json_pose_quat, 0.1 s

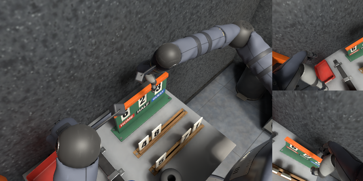R 535 -11 270, -13 0 -99, 99 -7 -13, 33, tips 15 14 124, 15 80 125, 6 44 74, -10 40 66, -21 39 60. L 471 317 389, 0 0 -100, -100 0 0, 96, tips 15 12 123, 21 -106 124, 4 -106 125, -13 -107 122, -28 -104 102. Camera 192 347 927, 44 -38 -81, -70 -71 -5
{"right": {"position": [0.535, -0.011, 0.270], "rotation": [0.045, -0.730, -0.681, 0.048], "gripper": 0.033, "thumb": [0.015, 0.014, 0.124], "index": [0.015, 0.080, 0.125], "middle": [0.006, 0.044, 0.074], "ring": [-0.010, 0.040, 0.066], "little": [-0.021, 0.039, 0.060]}, "left": {"position": [0.471, 0.317, 0.389], "rotation": [0.000, 0.707, -0.707, 0.000], "gripper": 0.096, "thumb": [0.015, 0.012, 0.123], "index": [0.021, -0.106, 0.124], "middle": [0.004, -0.106, 0.125], "ring": [-0.013, -0.107, 0.122], "little": [-0.028, -0.104, 0.102]}}

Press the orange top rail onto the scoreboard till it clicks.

{"done": true}
